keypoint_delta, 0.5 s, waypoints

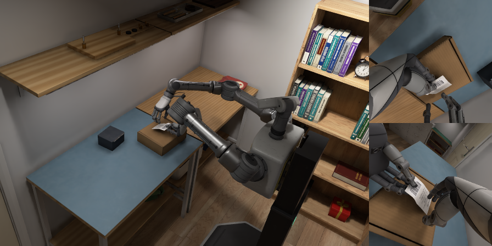R -12 1254 1675, 1 100 1, -65 1 -76, 49, tips 13 18 134, 25 83 135, 6 84 135, -11 84 131. L 29 1260 1602, -77 31 56, -25 -95 18, 0, tips 17 -42 134, 25 -55 136, 7 -55 135, -11 -51 131. Base. Camera 2161, 6 60 80, 99 -10 0

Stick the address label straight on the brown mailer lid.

R498512497506497509501502503t500500500i500500500r500500500 L498494501507530495511528492t501491497i499505498m499503499r500500500 B500500500
